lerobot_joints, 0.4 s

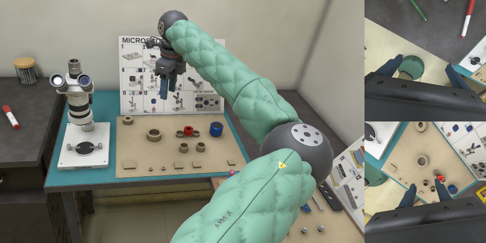R joints 97 43 -90 77 94 -96 -35, 930 -327 198, -1 1 -100, 94 -35 -1, 48. L joints 91 53 -72 117 -81 106 -86, 671 238 254, 0 0 -100, 50 -87 0, 110. Torso joints 558. Camera 117 -381 680, 81 0 -59, 7 -99 10
{"right_j1.pos": 97.2, "right_j2.pos": 42.5, "right_j3.pos": -89.7, "right_j4.pos": 77.0, "right_j5.pos": 94.4, "right_j6.pos": -95.8, "right_j7.pos": -34.8, "right_grip.pos": 44, "left_j1.pos": 90.7, "left_j2.pos": 53.2, "left_j3.pos": -71.7, "left_j4.pos": 116.7, "left_j5.pos": -81.5, "left_j6.pos": 106.2, "left_j7.pos": -85.5, "left_grip.pos": 100, "t1.pos": 558.2}

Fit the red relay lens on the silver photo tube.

{"right_j1.pos": 92.9, "right_j2.pos": 43.6, "right_j3.pos": -90.2, "right_j4.pos": 71.8, "right_j5.pos": 91.1, "right_j6.pos": -91.8, "right_j7.pos": -55.3, "right_grip.pos": 44, "left_j1.pos": 90.8, "left_j2.pos": 53.1, "left_j3.pos": -71.7, "left_j4.pos": 116.6, "left_j5.pos": -81.4, "left_j6.pos": 106.3, "left_j7.pos": -85.5, "left_grip.pos": 100, "t1.pos": 557.2}
